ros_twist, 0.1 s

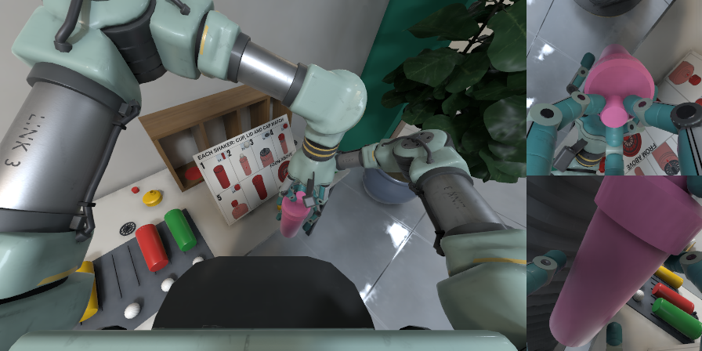R 363 -77 983, -79 60 -9, 60 80 2, 100, tips 0 -58 147, 51 30 147, -50 29 146. L 358 -95 1087, 3 4 -100, -27 96 3, 20, tips 0 18 145, 16 -9 145, -15 -9 146. Base. Head 0 48. Camera 105 -2 1445, 67 0 -75, 0 -100 0

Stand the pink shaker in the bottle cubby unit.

right_twist: {linear: {x: -0.052, y: 0.034, z: -0.012}, angular: {x: 0.00, y: 0.00, z: 0.00}}
right_gripper: {position: 0.100}
right_thumb: {thumb_x: 0.000, thumb_y: 0.000, thumb_z: 0.000}
right_index: {index_x: 0.000, index_y: 0.000, index_z: 0.000}
right_middle: {middle_x: 0.000, middle_y: 0.000, middle_z: 0.000}
left_twist: {linear: {x: 0.000, y: 0.000, z: 0.000}, angular: {x: 0.00, y: 0.00, z: 0.00}}
left_gripper: {position: 0.005}
left_thumb: {thumb_x: 0.000, thumb_y: 0.000, thumb_z: 0.000}
left_index: {index_x: 0.000, index_y: 0.000, index_z: 0.000}
left_middle: {middle_x: 0.000, middle_y: 0.000, middle_z: 0.000}
cmd_vel: {linear: {x: 0.000, y: 0.000}, angular: {z: 0.00}}
head: {pan: 0.00, tilt: 0.00}
